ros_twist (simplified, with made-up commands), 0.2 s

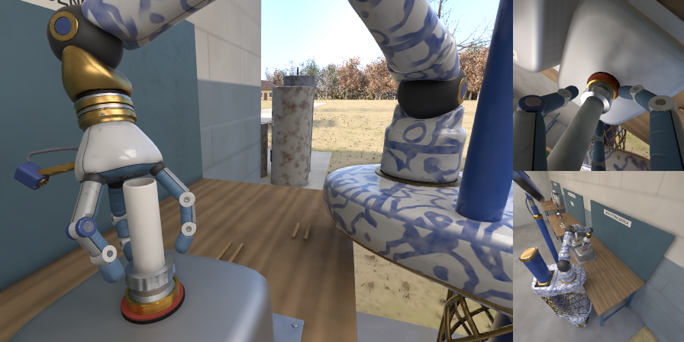R 193 519 178, -38 0 -93, 45 -87 -19, 67, tips 0 -42 146, 36 21 146, -36 21 146. Base. Camera -91 616 349, 69 -67 -27, -70 -72 0

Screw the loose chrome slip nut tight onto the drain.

twist: {linear: {x: 0.010, y: 0.000, z: -0.044}, angular: {x: 0.03, y: 0.28, z: 0.01}}
gripper: {position: 0.067}
thumb: {thumb_x: 0.000, thumb_y: 0.000, thumb_z: 0.000}
index: {index_x: 0.000, index_y: 0.000, index_z: 0.000}
middle: {middle_x: 0.000, middle_y: 0.000, middle_z: 0.000}
cmd_vel: {linear: {x: 0.000, y: 0.000}, angular: {z: 0.00}}
